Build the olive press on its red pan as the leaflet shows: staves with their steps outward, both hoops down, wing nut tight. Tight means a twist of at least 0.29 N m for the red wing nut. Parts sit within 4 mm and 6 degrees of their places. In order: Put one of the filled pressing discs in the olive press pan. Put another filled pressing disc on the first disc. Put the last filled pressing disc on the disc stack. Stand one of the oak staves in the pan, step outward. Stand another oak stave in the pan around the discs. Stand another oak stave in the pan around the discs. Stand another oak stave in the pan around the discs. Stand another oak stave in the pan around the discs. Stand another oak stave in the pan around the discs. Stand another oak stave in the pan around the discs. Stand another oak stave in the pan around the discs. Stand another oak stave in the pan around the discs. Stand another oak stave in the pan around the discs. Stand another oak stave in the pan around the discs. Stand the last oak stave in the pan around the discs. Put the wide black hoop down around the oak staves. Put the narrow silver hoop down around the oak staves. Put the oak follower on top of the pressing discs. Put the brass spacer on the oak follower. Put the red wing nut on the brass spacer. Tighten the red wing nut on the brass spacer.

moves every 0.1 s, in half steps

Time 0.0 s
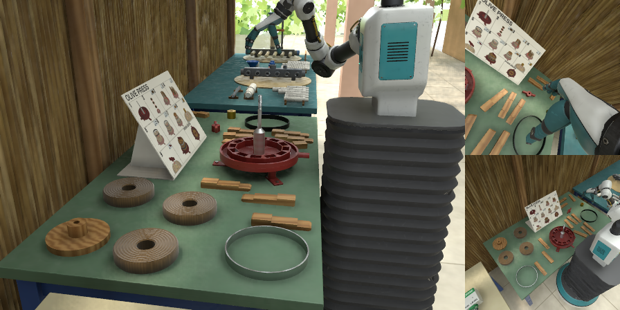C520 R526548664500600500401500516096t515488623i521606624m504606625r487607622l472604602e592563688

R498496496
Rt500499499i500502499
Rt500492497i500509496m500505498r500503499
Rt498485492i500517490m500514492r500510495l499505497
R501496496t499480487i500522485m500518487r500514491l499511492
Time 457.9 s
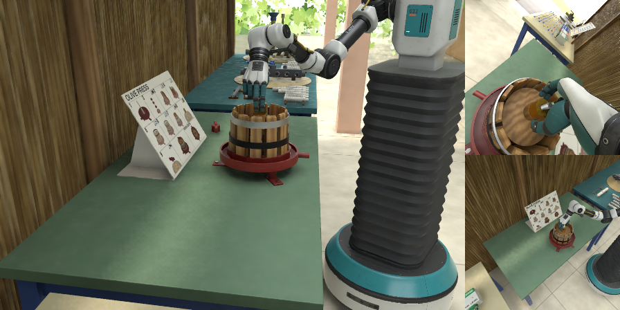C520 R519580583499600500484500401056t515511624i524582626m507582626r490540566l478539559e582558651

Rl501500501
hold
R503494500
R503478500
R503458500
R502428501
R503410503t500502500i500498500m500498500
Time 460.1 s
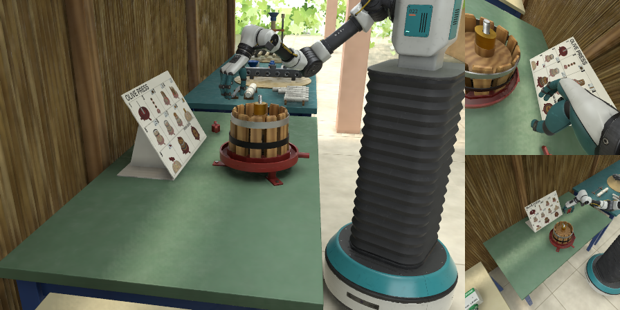C520 R498584635500600500424500435052t515513624i524581626m507580626r490540566l479540559e575564698

R461550600500538500500
R461550600502538501500
R461552603502540501500
R462550601502540501500
R462548599500538500500
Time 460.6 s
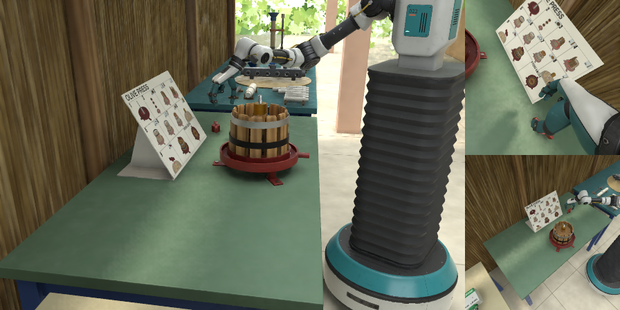C520 R487598661500600500406500465052t515513624i524581626m507580626r490540566l479540559e576560715

R464546593500536500500
R468542585502532501500
R476532566502526501500
R483520546502518501500
R492508525500510503500
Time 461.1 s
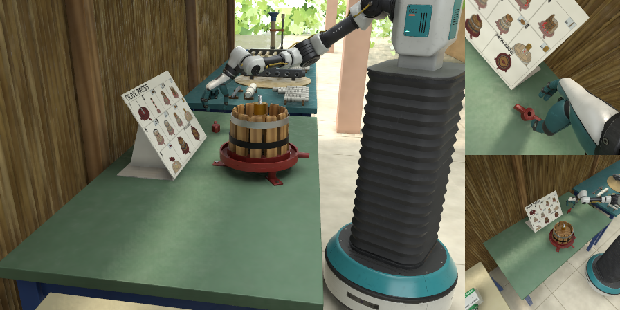C520 R479608680500600500401500489052t515513624i524581626m507580626r490540566l479540559e577558719

R499502510500506500500
R502498504500502500500
hold
R503498500
hold
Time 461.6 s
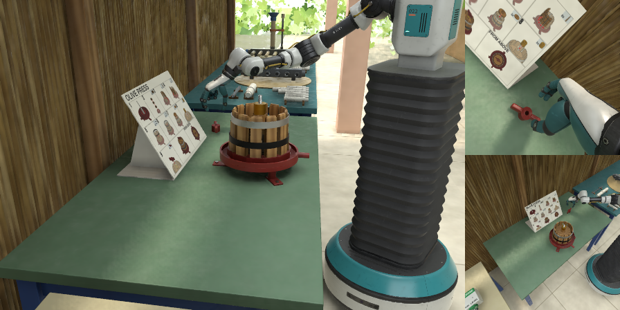C520 R479608681500600499400500491052t515513624i524581626m507580626r490540566l479540559e577558719

hold
hold
R504512498
R504528498
R504546498
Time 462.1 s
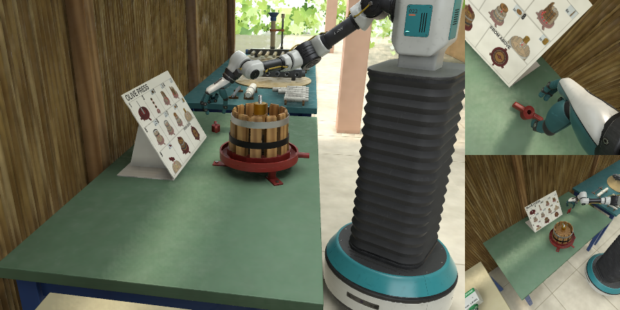C520 R479613681500600500400500491052t515513624i524581626m507580626r490540566l479540559e577560718

R503552497502500501500
R504548495
R504536498
R504530501
R503528500
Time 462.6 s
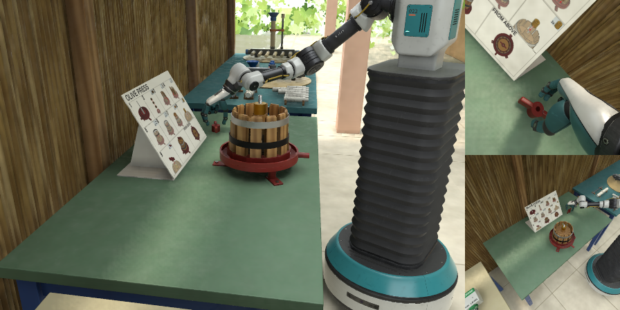C520 R479624681500600500400500491052t515513624i524581626m507580626r490540566l479540559e579565712

R503526500
R503520500
R503510500
hold
hold
Rt500505500i500495500m500495500
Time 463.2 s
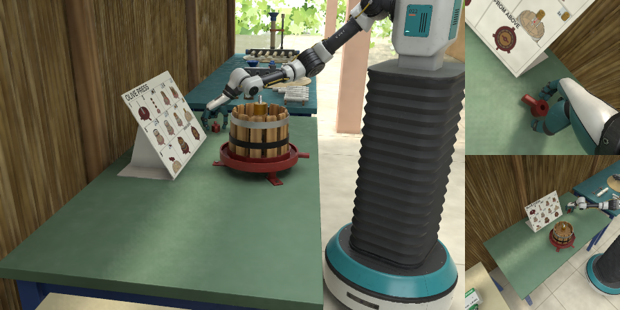C520 R479628681500600500400500491052t515513624i524581626m507580626r490540566l479540559e580567708

hold
Rt500505500i500494500m500495500
R503496500t500504500i500494500m500494500
Rt500504500i500493500m500494500
Rt500504500i500493500m500494500
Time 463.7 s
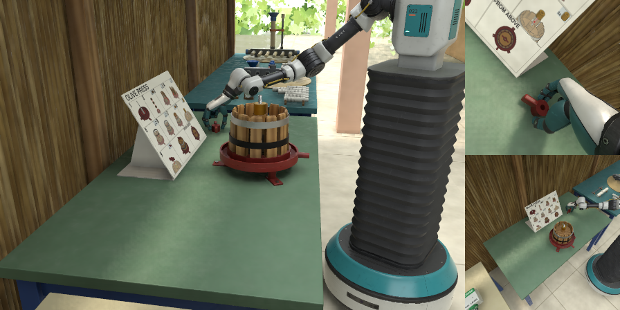C520 R479628681500600500400500491036t515520625i524571626m507571626r490540566l479540559e580567708

Rt500504500i500493500m500494500
Rt500505500i500493500m500494500
Rt500501499i499497499m500499499
Rt500511498i499494498m499495498r500500499l500500499
Rt501521495i498490497m499491496r500500497l500500497
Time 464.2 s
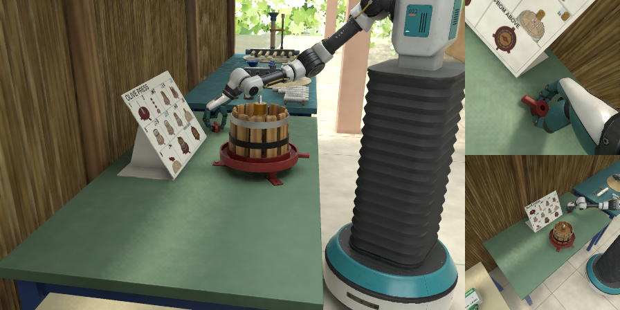C520 R479628681500600500400500491028t515523624i524566626m506567625r490540566l479540559e580567708

Rt502523494i498489497m499490496
Rt501518495i499491497m500492497r500500497
Rr500500497l501501498
Rl501501498
Rr500500497l501501498
Rl500500498
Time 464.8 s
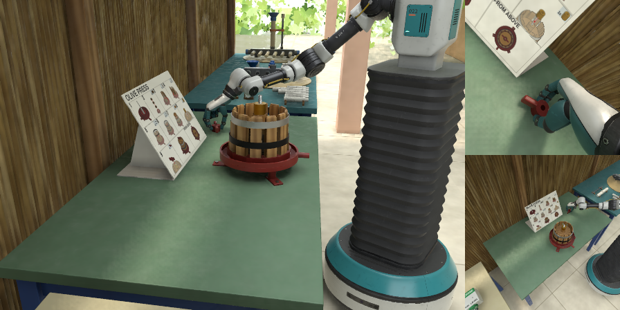C520 R479628681500600500400500491027t515524624i524565625m506567625r490540560l479541554e580567708

Rr500501497l500500498
hold
Rr500501498l500501498
R500494500
hold
Rr500501499
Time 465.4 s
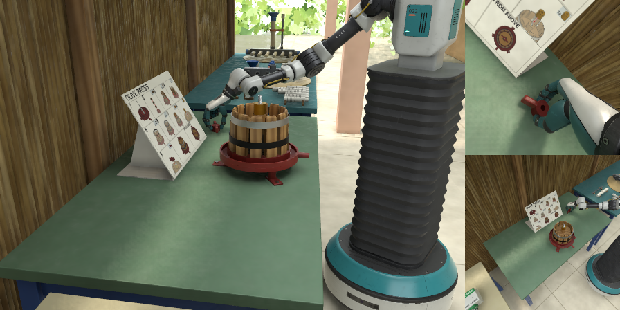C520 R479628681500600500400500491027t515524624i524565625m506567625r490542557l478542551e580567708

hold
hold
R503482500t502518496r499501499
R503466500
R503444500t503519495i498491498m500491497r500501499
R504428495500498500500
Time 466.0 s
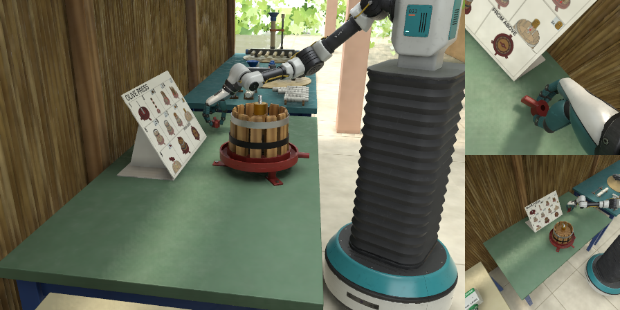C520 R479622681499600500400500491027t515524624i524565625m507567625r490543556l478542551e579565711

R508416481500494497500t503521494i498489497m499490496
R512410463499490494500t502524493i498488496m499489495
R519408443499484492500t502525492i498487496m499488495
R523406426499480492500
R525406414499476492500
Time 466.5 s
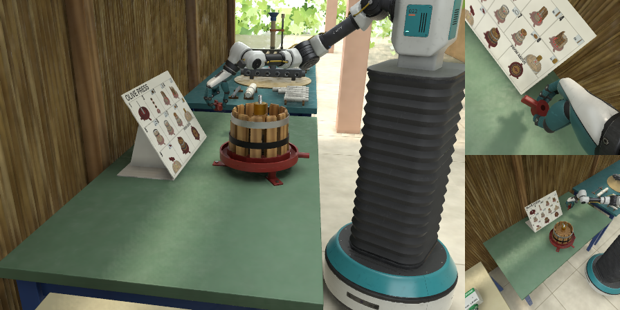C520 R483600668505600500402505479026t515524624i524565625m506567625r490543556l478542551e575559714

R528410411499476492500
R530416405499472492500
R532426402498470493500
R533436398498468493500
R535444396498466493500
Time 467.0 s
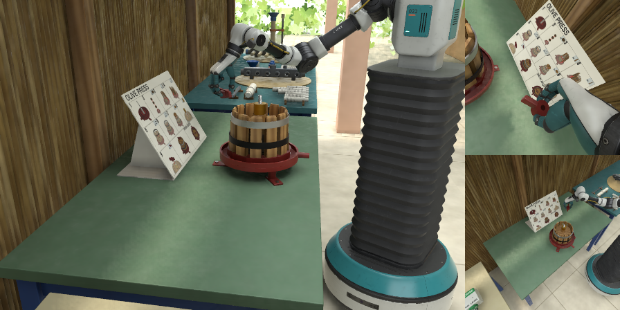C520 R490583644511599501411510455026t515525624i524565626m506567625r490543556l478542551e571559697

R536446395497464495500
R539444397497464497500
R541440401496464499500
R541438404497462500500
R543436405496460502500
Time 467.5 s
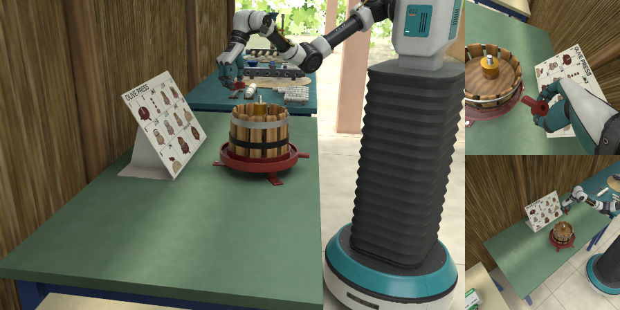C520 R499569618512599503431511429026t515525624i524565626m506567625r490543556l478542551e570556673

R544438407496460502500
R549448408496458505500
R551460407496456507500
R557478410495454509500
R556488414494454510500
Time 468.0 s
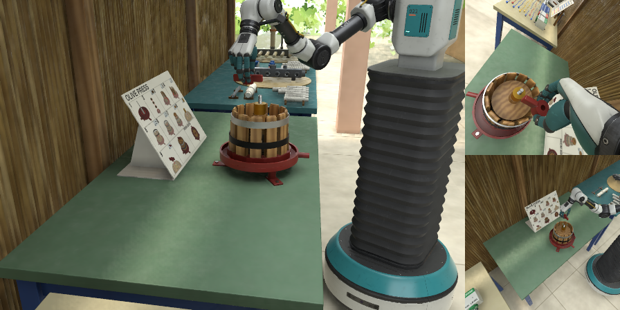C520 R511561594505600503462505407026t515525624i524565626m506567625r490543556l478542551e573550654

R552498426492460509500
R542500441494468508500
R529510462496478505500
R517516480497488503500
R508514494
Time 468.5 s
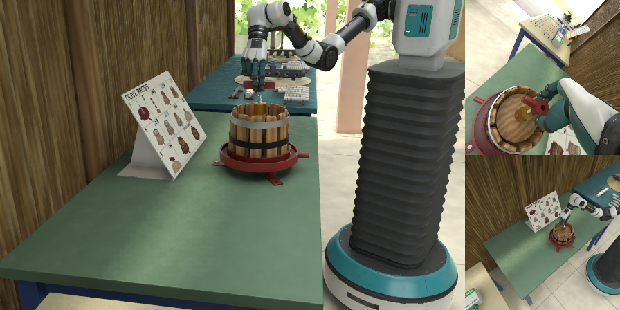C520 R518564583500600500483500401026t515524624i524565626m506567625r490543556l478542551e578550647

R504506498
hold
R504496501
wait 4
R503496503
hold
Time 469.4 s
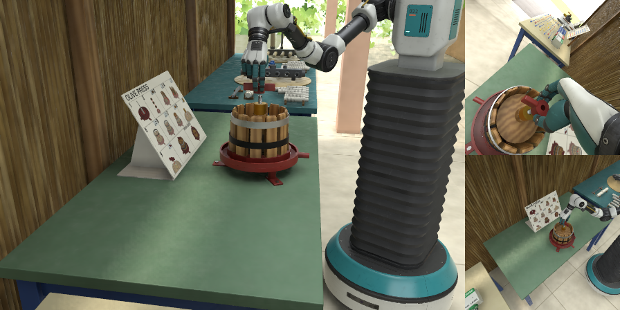C520 R518565583500600500483500401026t515524624i524565626m506567625r490543556l478542551e579551648

hold
hold
hold
R504494501
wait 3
R504496501
R507500501500498500500
R510502501
R508504499
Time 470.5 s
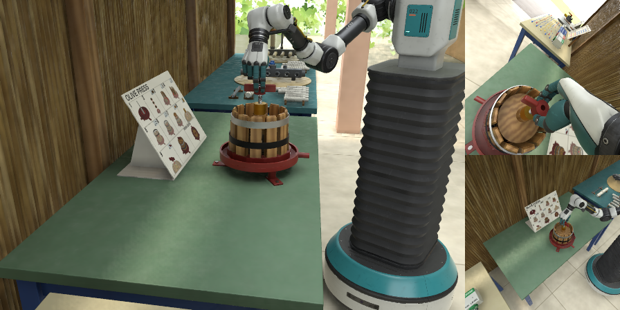C520 R519566583500600500484500401026t515524624i524565626m506567625r490543556l478542551e579552648

R506504499
R504506501
R504506501
R503506500
R503506500
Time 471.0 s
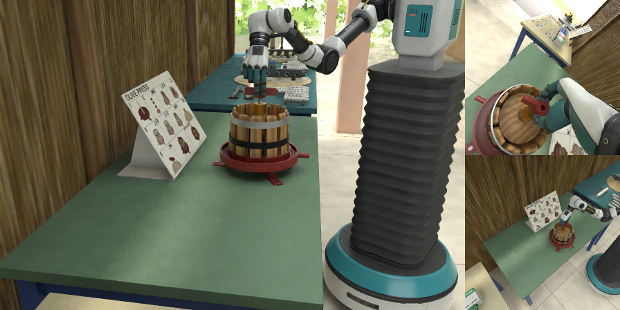C520 R519569583500600500484500401026t515524624i524565626m506567625r490543556l478542551e580554649

R504506501
R504506501
R502504501
R502504501i497486495m500489496
hold
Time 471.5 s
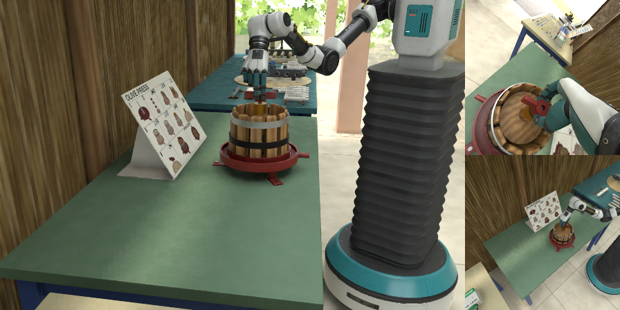C520 R519572583500600500484500401026t515525624i524565626m506567625r490543556l478542551e580555649

R504496501
hold
hold
R503496500500516500500
R503496500500534500500
R503498500500552500500
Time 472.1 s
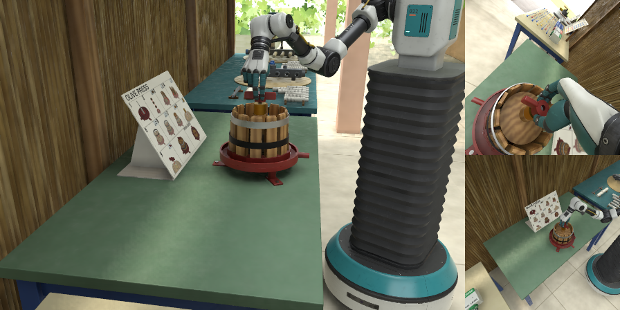C520 R519572583500600500473500404026t514524624i523565625m506567625r490543556l478542551e582557649

R503498500502560501500
R503498500502554501500
R503498500502538501500
R502498501500520500500
hold
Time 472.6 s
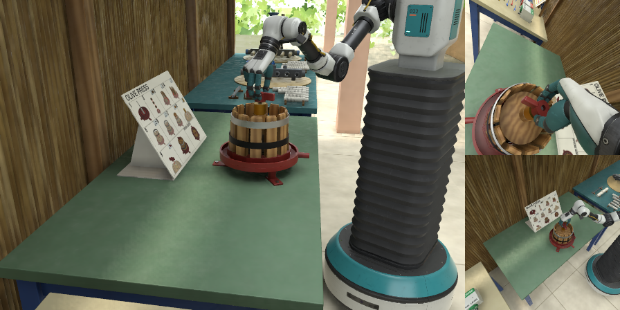C520 R519572583500600500439500421026t514524624i523565625m506567625r490543556l478542551e588561646

hold
R503494500
hold
hold
Ri499487496
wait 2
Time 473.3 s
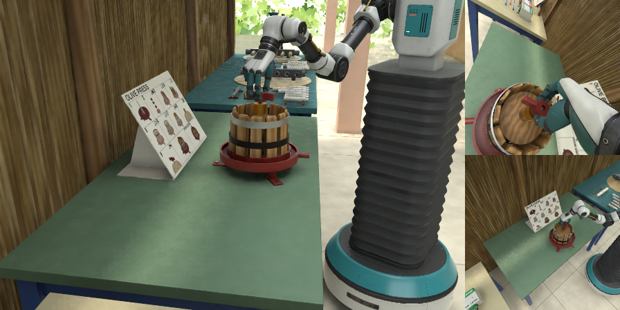C520 R519572583500600500439500421026t514524624i524565625m506567625r490543556l478542551e588560645

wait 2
Rt504524493i497488496
R503496500t502512497i499494498m500495498
Rt500499500i501500500m500501500
Rt500498500i501502500m500502500
Rt500496500i500504500m500504500
Rt500490500i500514500m500512500r500499502l500499501
Rt501490500i499513500r500499504l501497503
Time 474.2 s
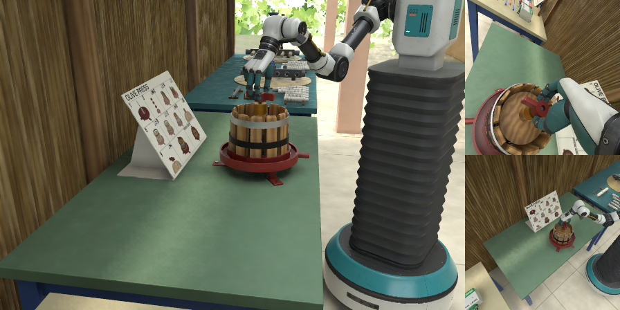C520 R519572582500600500439500421038t514519624i525571625m506573625r490542556l478541551e588560645

Rt501495500i499508500m500507500r500497505l501498505
Rt501500500r500499506l500499503
R504496501l500500502
Rr500500504l500500502
R504488501
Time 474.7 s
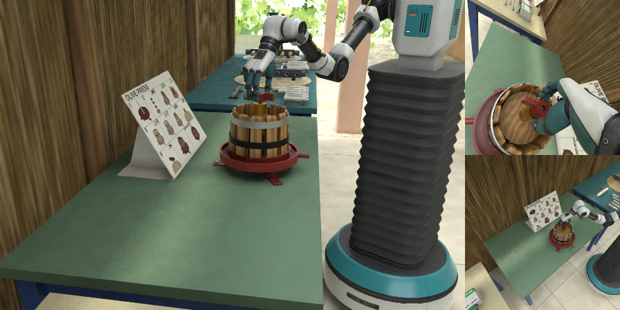C520 R519572583500600500439500421050t515514624i524579625m506580625r490540564l478539556e588560645

R502476501r500500502l500500502
R506464502
R513462506497500500500l500500502
R527470512494500501500
R537480518489500501500l501500501
